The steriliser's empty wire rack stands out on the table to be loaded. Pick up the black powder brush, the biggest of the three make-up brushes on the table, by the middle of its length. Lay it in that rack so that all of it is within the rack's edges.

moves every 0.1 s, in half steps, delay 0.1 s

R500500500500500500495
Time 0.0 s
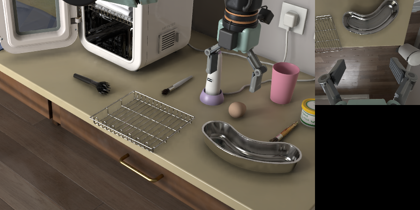C533 R543638484500600500575500434096e467584486

R487504515500494500500
R468508536500484500493
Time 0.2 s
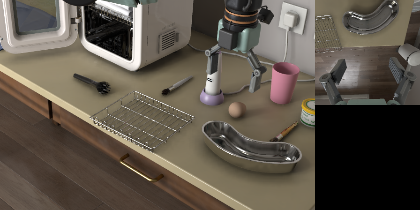C533 R542638485500600500576500435091e466585486

R441516561500470500500
R426520580500462500495
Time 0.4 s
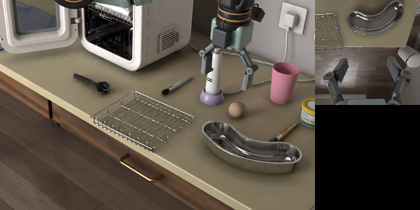C533 R537639491500600500582500442087e461588488

R415526591500456502500
R415526595500454502495
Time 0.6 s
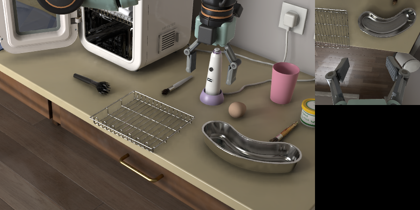C533 R528642500500600499590500456082e453592491

R417528591502456500500
R415530591502456500495
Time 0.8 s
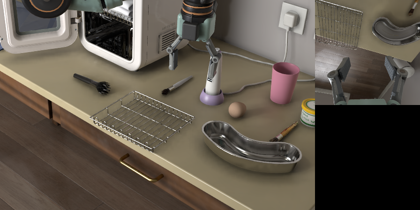C533 R517645512501600500597499474076e445595493

R413532593502456502500
R415534593500454502495
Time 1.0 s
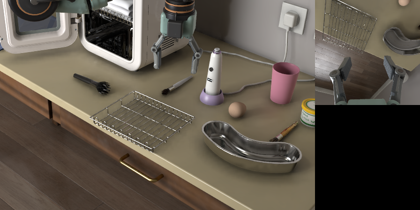C533 R510648519500600500599500486073e438597494

R419534589500456502500
R415538591502456502494
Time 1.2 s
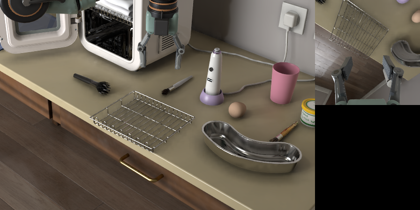C533 R502651528500600499600500502069e433598495

R419538591502456500500
R417542589502454500495
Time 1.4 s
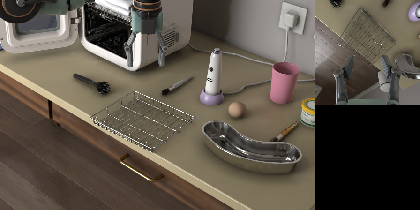C533 R493655537500600499598500518063e429599496

R419546589502456502500
R421548589502456502495
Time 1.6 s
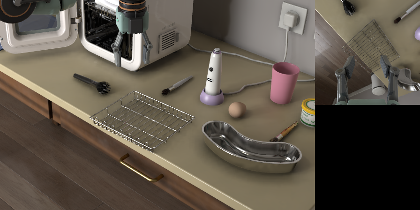C533 R484660546500600499594500533059e427599496

R423550589502456502500
R423554585502456500495
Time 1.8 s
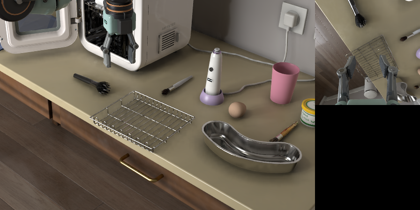C533 R476665555500600499588501548054e426599499

R428554580504458500500
R432554574504460502500
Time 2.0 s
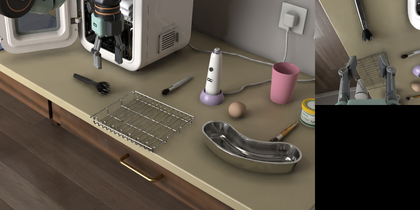C533 R468671563501600499579500561050e426599502

R447546559502468502500
R459536546502476502500
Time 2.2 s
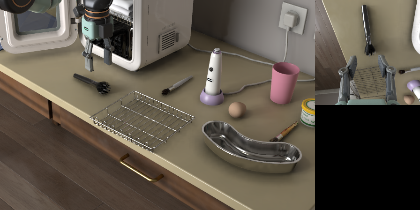C533 R462676570500600499571501570050e426598506

R476522527502484500500
R489510513
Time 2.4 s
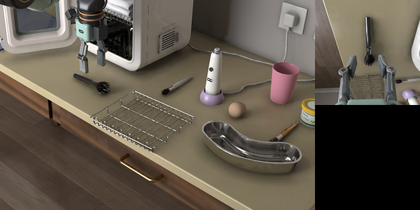C533 R459679573500600499567501575050e426597508

hold
hold
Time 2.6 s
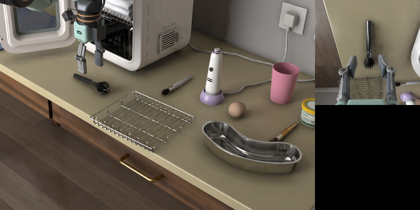C533 R459679573500600499566500575050e426597508

R500504502
R496522508500502500500
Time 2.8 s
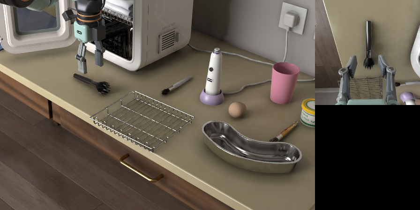C533 R459679573500600500566500575050e426597508

R493540514500504500500
R493550514500506500500
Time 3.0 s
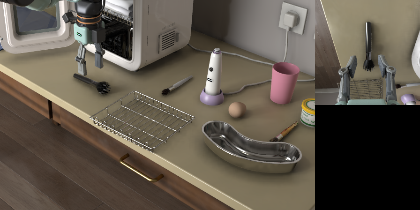C533 R458684575500600499567500574050e427596511

R495548510502504500488
R496540506
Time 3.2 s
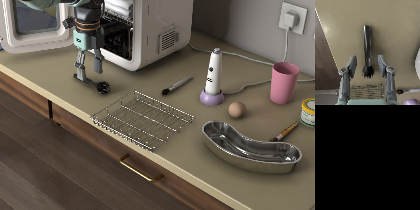C533 R458689576500600500569500573049e429595515

R498530502
R500516500
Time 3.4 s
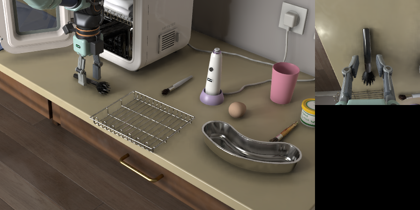C533 R457693576500600500569500573038e430594517

hold
hold
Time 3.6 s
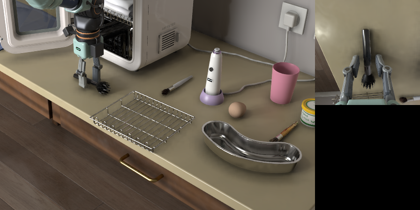C533 R457693576500600500569500573038e430594517

R500500500500500500462
R500500500
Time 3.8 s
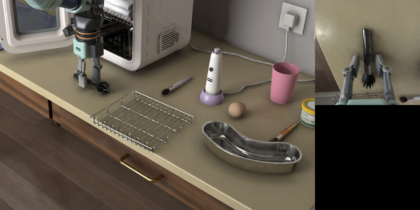C533 R457693576500600500569500573035e430594517

hold
hold
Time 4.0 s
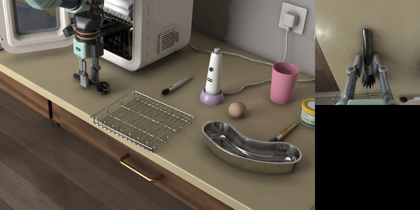C533 R457693576500600500569500573017e430594517

hold
hold
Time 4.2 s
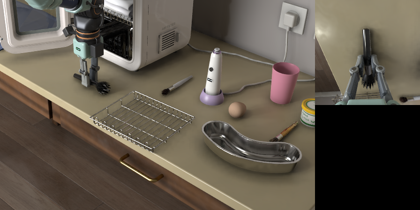C533 R457693576500600500569500573016e430594517

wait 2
R502478498
R508456492
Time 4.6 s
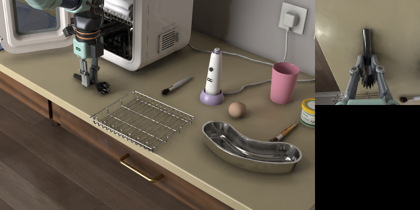C533 R457693576500600500569500573016e429594516

R522434473
R539424454
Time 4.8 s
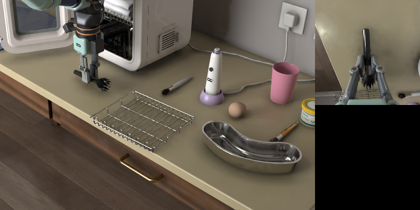C533 R459685574500600501568499573016e428596511

R556430431
R566452420
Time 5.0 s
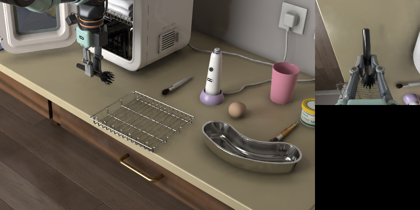C533 R463678569500600501568499573016e426598504

R573472412
R577484409
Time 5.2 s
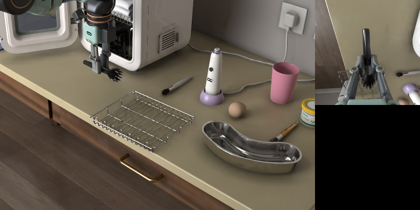C533 R470674561500600501568499573016e426599500

R575496408
R575504410
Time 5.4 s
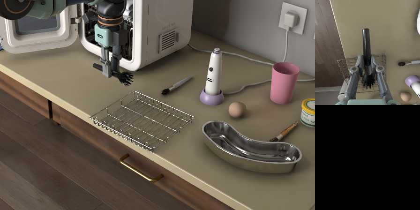C533 R478673552499600501568500573016e426599497

R571516416
R564524426
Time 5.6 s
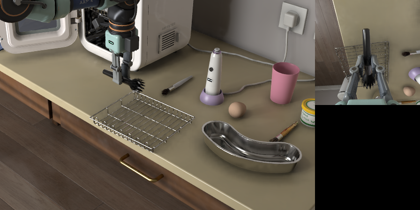C533 R487674541499600501569500573016e428599496

R545530445
R528530464
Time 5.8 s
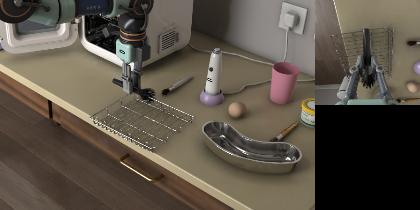C533 R492676536499600501569500573016e430599496

R513520481
hold
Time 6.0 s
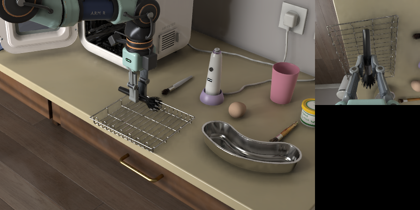C533 R494680533500600500569500573016e431599496

hold
hold
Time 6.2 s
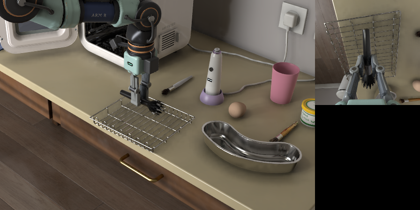C533 R494680533500600500569500573016e431599496

R506520494
R511538489
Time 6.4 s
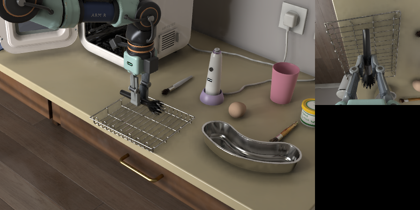C533 R494680533500600500569500573016e432599496

R511546489
R506542494
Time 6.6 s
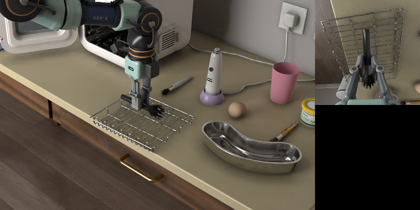C533 R496685531500600500569500573016e435598497

R502536496
R502524498
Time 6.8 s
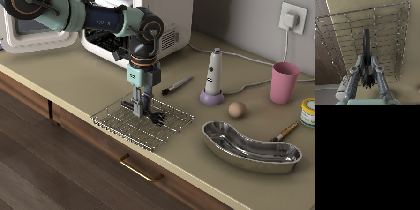C533 R496689531500600500569500573016e436597498

R500512498
R500504500
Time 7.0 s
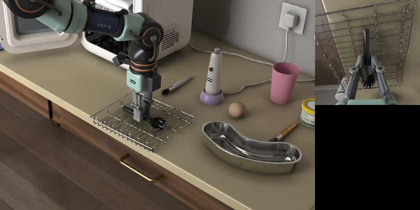C533 R496692531500600500569500573016e437597498

hold
hold
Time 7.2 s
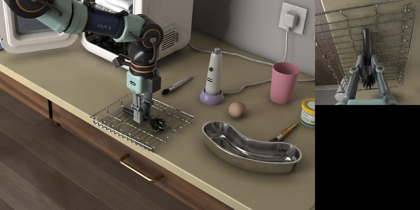C533 R496692531500600500569500573016e437597498

R500498500500500500524
R500496500500500500534
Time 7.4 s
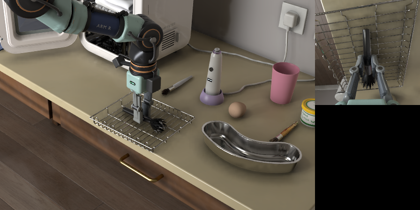C533 R496692531500600500569500573016e437597498

R500494500
R502490500500500500534
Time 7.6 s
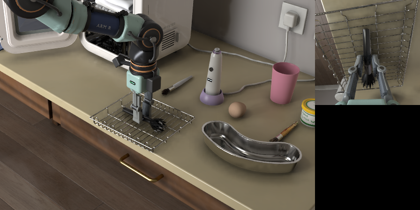C533 R496691531500600500569500573038e437597498

R502464498
R504436496500500500518
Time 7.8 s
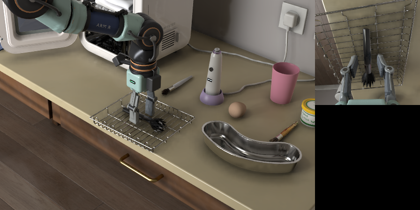C533 R496690531500600500569500573058e435598497

R509416489
R517408485500500502515
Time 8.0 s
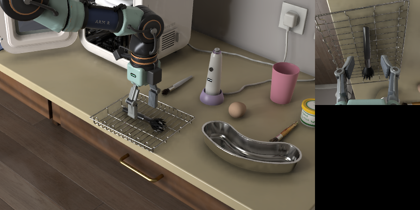C533 R497680530501600500568499573070e432599495

R521420481
R519444481
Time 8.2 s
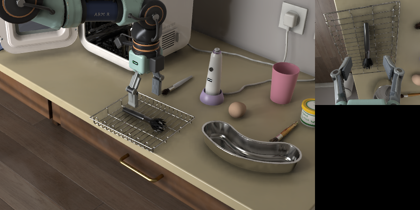C533 R499672528500600501569499573079e431599494

R511472487
hold
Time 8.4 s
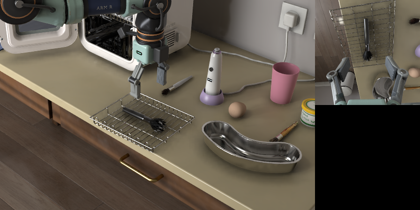C533 R501667527500600501569499573080e432599494

R500498500
hold
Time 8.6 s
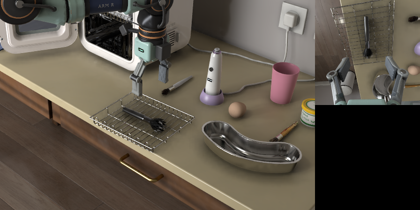C533 R501667526500600501569500573080e432599494

hold
hold
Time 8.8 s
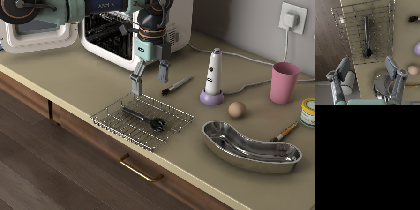C533 R501667526500600500569500573080e432599494

hold
hold
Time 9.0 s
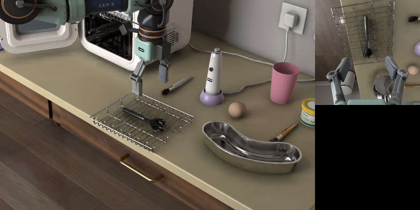C533 R501667526500600500569500573080e432599494

hold
hold
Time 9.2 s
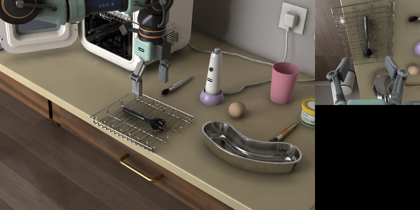C533 R501667526500600500569500573080e432599494

hold
hold
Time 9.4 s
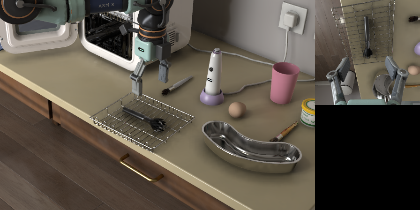C533 R501667526500600500569500573080e432599494

hold
hold
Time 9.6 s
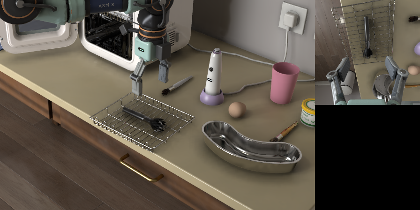C533 R501667526500600500569500573080e432599494

done
